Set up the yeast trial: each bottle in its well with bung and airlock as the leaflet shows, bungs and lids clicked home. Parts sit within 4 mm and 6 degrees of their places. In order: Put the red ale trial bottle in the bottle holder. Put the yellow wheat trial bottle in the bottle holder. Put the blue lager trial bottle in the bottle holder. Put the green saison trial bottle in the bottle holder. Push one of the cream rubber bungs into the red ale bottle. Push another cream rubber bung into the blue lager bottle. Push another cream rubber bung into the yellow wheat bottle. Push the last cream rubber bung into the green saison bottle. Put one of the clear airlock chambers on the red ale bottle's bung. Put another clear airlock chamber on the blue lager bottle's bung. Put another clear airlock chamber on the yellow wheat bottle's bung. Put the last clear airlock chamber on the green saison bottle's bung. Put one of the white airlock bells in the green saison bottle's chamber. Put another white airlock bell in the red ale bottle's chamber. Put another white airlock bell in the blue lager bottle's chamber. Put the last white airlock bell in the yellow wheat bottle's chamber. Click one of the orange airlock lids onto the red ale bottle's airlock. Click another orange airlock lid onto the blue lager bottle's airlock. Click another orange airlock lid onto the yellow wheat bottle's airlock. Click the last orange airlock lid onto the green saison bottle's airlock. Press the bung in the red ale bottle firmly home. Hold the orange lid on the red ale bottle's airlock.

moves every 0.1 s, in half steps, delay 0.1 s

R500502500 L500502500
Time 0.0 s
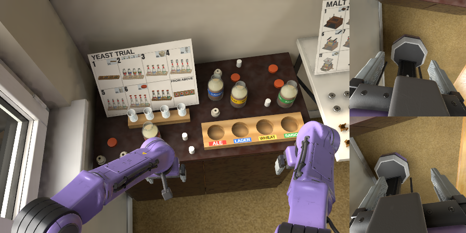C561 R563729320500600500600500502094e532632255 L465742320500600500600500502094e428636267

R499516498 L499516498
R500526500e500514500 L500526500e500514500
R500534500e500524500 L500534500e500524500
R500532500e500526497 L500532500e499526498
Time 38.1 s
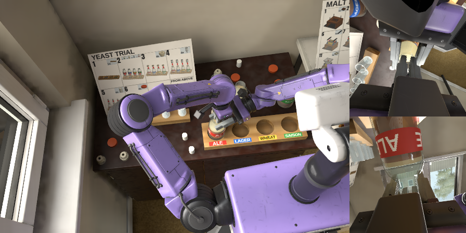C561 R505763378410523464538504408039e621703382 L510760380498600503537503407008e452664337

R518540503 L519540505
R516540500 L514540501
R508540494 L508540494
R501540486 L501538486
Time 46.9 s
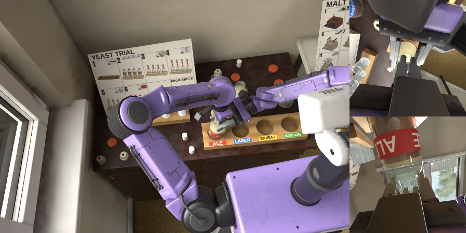C561 R506765378409523464537502407040e621705382 L512761380500600502538502407008e452666338

R505540512 L504538515
R493540498 L493538501
R483540486 L483538489
R479540481 L477538482
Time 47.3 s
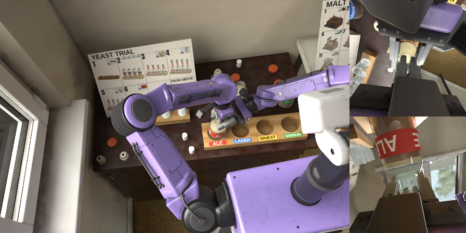C561 R506765379410522463538501407040e621705382 L512761380499600501538501407008e453666339

R485540489 L485538492
R498540501 L497538505
R507540515 L508540519
R511540519 L513540525
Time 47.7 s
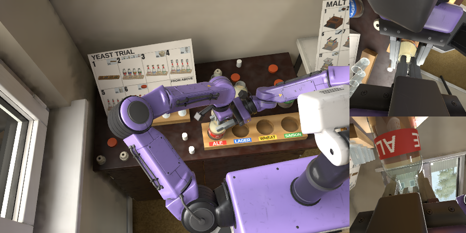C561 R506765378409523465537502407040e621704382 L511761379500600502538502407008e452665337

R505540512 L504538515e507518518
R495540497 L494538500
R484540484 L484538487
R480540480 L479538481
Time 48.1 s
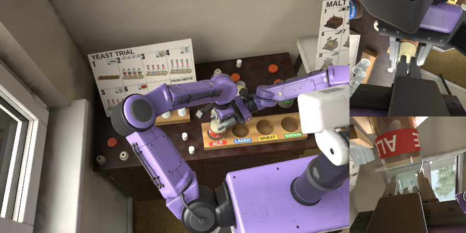C561 R506765379410522463538501408040e620705382 L512761380499600501538501407008e453666339

R487540488 L487538490
R498540501 L497538505
R507540515 L508538519
R511540519 L513538525
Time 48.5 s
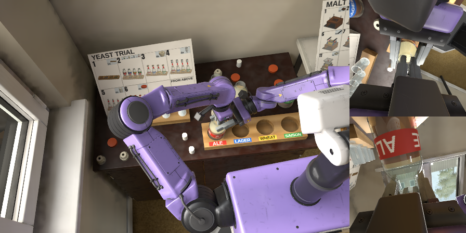C561 R506765378409523464537502407040e621705382 L511761380500600502538502407008e452666338

R505540512 L504538515
R496540498 L496538501
R492540494 L492538496
hold
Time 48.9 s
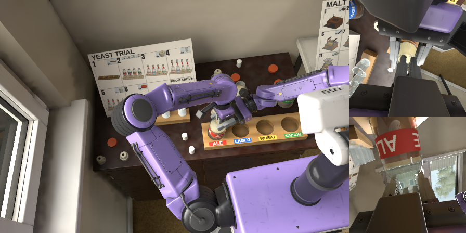C561 R506765379410522463538501408040e620705382 L512761380499600501538501407008e453666338

hold
hold
hold
R494540500 L494538502
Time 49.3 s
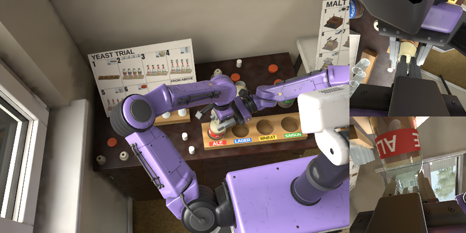C561 R506765378410523464538502407040e620704382 L512761380500600501538501407008e453666338

R493540498 L491538502
R487540490 L485538494
R481540484 L480538488
R488540492 L486538496
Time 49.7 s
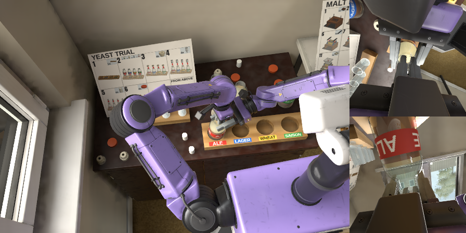C561 R506765378409523465537502407040e620705382 L511761379500600502538502407008e451666337

R497540503 L496538508
R506540513 L505538519e519518529
R511540519 L511538525e520520530
R505540512 L503538516
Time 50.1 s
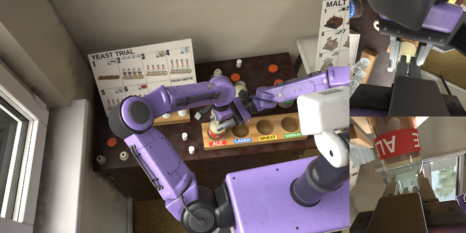C561 R506765379410522463538501407040e621705382 L512762380500600501538501407008e453666339

R494540500 L494538502
R484540487 L483538489
R479540481 L477538482
R485540489 L485538492
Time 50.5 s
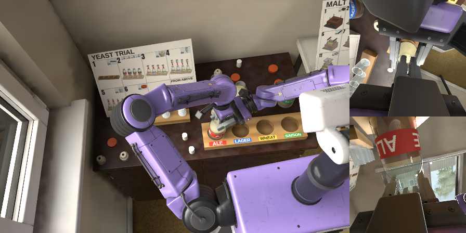C561 R506765378410523464538501407040e620705382 L512762380500600501538501407008e452666338

R497540503 L497538505
R506540513 L505538519
R510540518 L511538525
R503540510 L504538515
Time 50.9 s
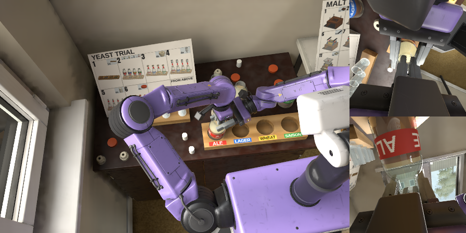C561 R506765379410522463538501407040e620705382 L512762380500600501538501407008e453666339

R493542498 L494538502
R484542487 L484538490
R479542481 L479538484
R485542489 L485538492
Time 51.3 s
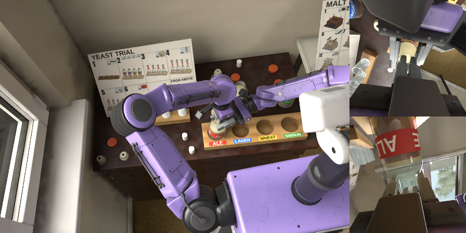C561 R506765378410523464538501407040e620705382 L512762380500600501538501407008e453666338

R496542501 L497538505e506516516
R505542512 L506538516e518520527
R510542518 L511538522
R503542510 L504538515
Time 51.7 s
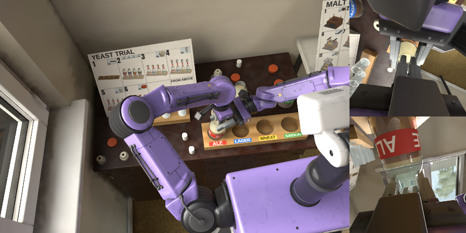C561 R506765378409522464537501407040e621705382 L512762380500600502538502407008e452666338

R494542500 L494538502
R484542487 L484538490
R480542483 L479538484
R485542489 L485538492
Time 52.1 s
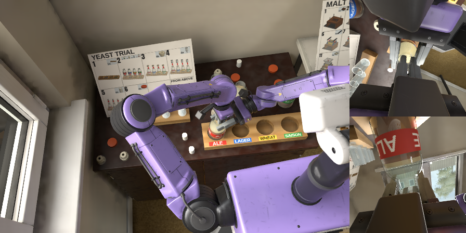C561 R506766378410523464538501407040e620705382 L512762380500600501538502407008e452666338

R496542501 L497538505
R505542512 L506538516
R510542518 L511538522
R503542510 L504538515
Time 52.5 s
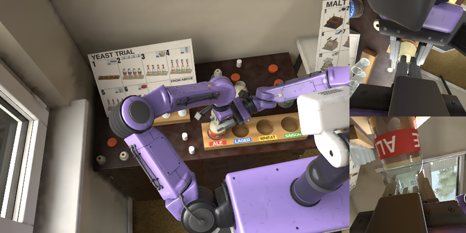C561 R506766378409522464537502407040e621705382 L512762380500600502538502407008e452666338

R494542500 L494538502
R484542487 L484538490
R480542483 L479538484
R487542490 L486538493
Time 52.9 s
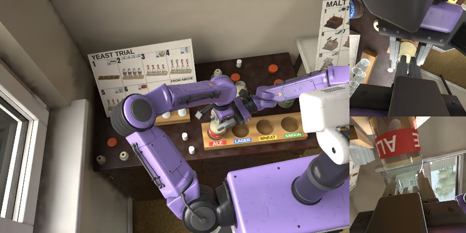C561 R506766378409523464537502407040e620705382 L511762380500600502537502407008e452666337

R497542503 L497538505e507518518
R505542512 L507538518
R510542518 L511538522
R503542510 L504538515
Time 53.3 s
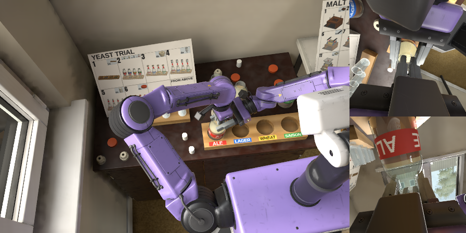C561 R506766378409522464537501407040e621705382 L512762380500600502537502407008e452666338

R496542501 L495538504
R492542496 L492538499
hold
hold
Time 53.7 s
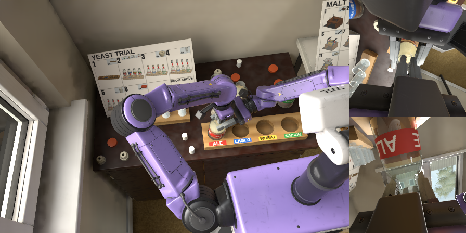C561 R506766379410522463538501407040e620705382 L512762380499600501538501407008e453666338

hold
hold
R492542499 L493538504
R490542501 L490538503
R486542496 L486538499
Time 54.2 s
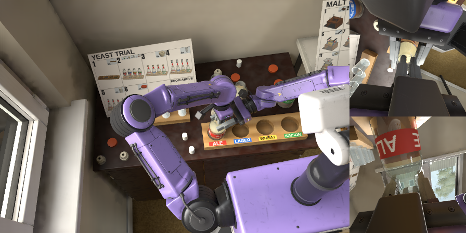C561 R506766379410523463538501408040e620705382 L512762380500600501538501407008e452666338

R482542491 L482538494
R486542496 L486538499
R493542504 L492538506
R498542510 L499538514
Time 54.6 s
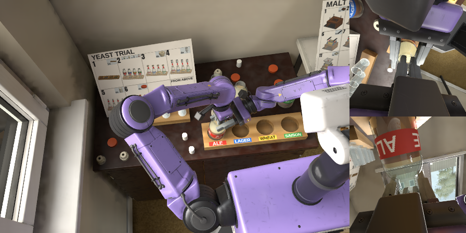C561 R506766378410523464537502407040e620705382 L511762380500600502538502407008e451666338

R502542514 L503538519
R498542510 L499538514
R491542502 L494538505
R485542494 L486538496
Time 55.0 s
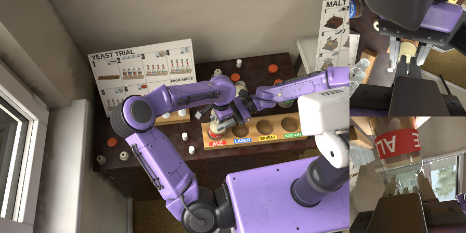C561 R506766379410522463538501407040e620706382 L512762380500600501538501407008e453666339

R483542489 L482538491
R485542494 L487538497
R493542504 L494538505
R498542510 L499538514
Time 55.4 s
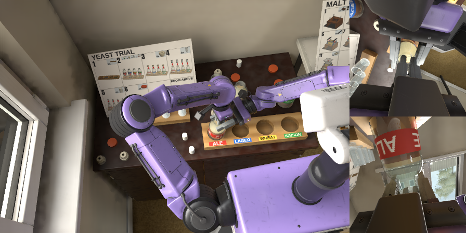C561 R506766378410523464538502407040e620705382 L511762380500600502538502407008e452666338

R502542514 L503538519
R498542510 L499538514
R493542504 L495538507e495514507
R490542501 L491538502
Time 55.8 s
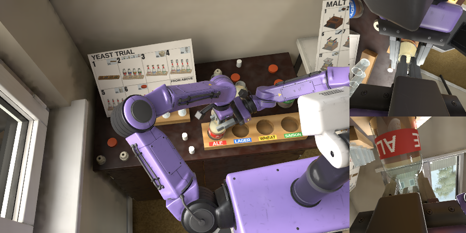C561 R506766379410522463538501407040e620706382 L512762380500600501538501407008e453666339

hold
hold
hold
hold
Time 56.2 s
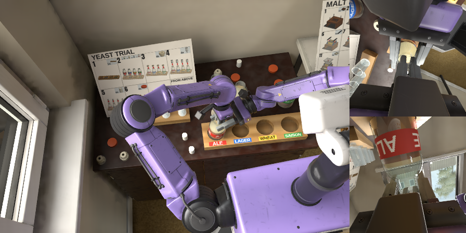C561 R506766379410523464538501407040e620705382 L512762380500600501537501407008e452667338

R491542502
R490542501 L491538505
R487542497 L487538500
R485542494 L485538497
R487542497 L487538500
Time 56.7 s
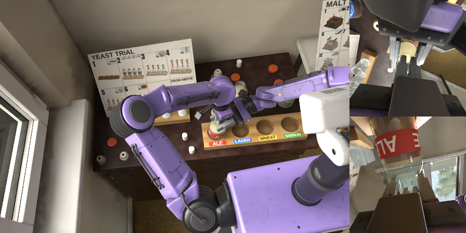C561 R506766378410523464537501407040e620705382 L511762380500600502537501407008e452667338

R493542504 L494538508
R498542510 L499538514
R500542513 L501538517
R496542508 L497538513
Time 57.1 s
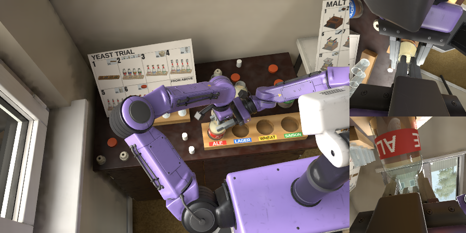C561 R506766378409522464537501407040e620706382 L511762380500600501537501407008e452667339

R491542502 L492538506
R486542496 L486538499
R484542493 L483538496
R487542497 L487538500
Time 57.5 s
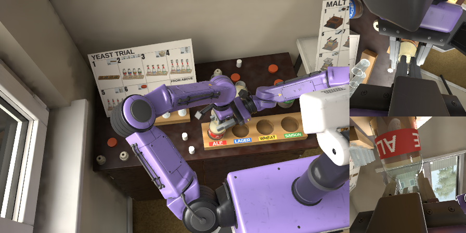C561 R506766379410523464537501407040e620706382 L512762380500600501537501407008e452667338

R493542504 L492538506
R496542508 L497538513
R500542513 L501538517
R496542508 L497538513
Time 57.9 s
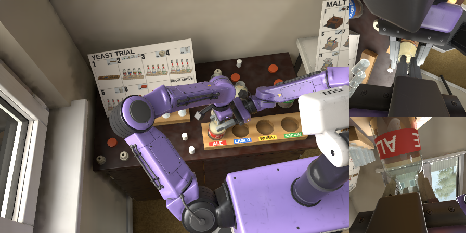C561 R506766378410523464537501407040e620705382 L511762380500600501537501407008e452667338

R493542504 L492538506
R490542501
hold
hold
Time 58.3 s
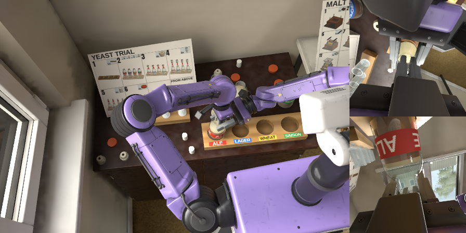C561 R506766379409522464537501407040e620706382 L512762380500600501537501407008e452666338

R494534502500500497500 L494530505
R497526503 L497522503
R498518501500500500500 L498514501500500500500
R500512503500500500524 L501506502
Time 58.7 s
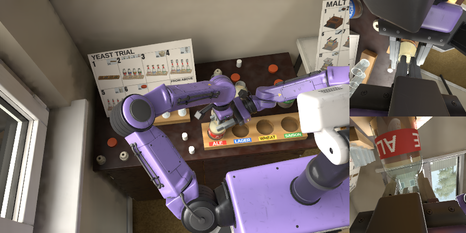C561 R506766379410523464537501407040e621705382 L511762380500600501537501407008e453666338

R501510502 L501498502e497496497
L500486500e495494494
L499476498e495488488
L502468499e497482484
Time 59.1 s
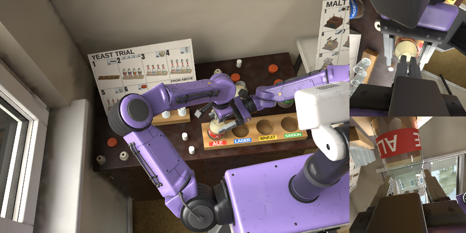C561 R506766379410523464537501407064e621705382 L511758380500600501537501407008e452664336

L502470499e498486486
L500478500
R505508503 L500494500
R514504507
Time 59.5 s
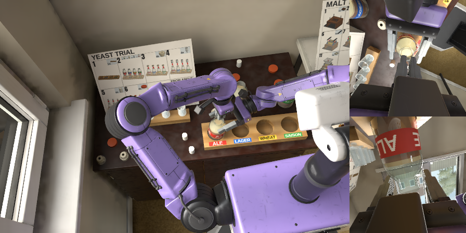C561 R506766379410523464537501407064e621705382 L512752380500600501537501407008e451662334

R530498511
R544492518 L500512500
R551488520
R551488520
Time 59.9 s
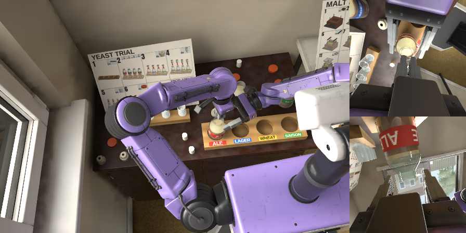C561 R512763381409523464537501407064e625702381 L512752380500600501537501407008e451662334

R538492515
R527498511
hold
hold
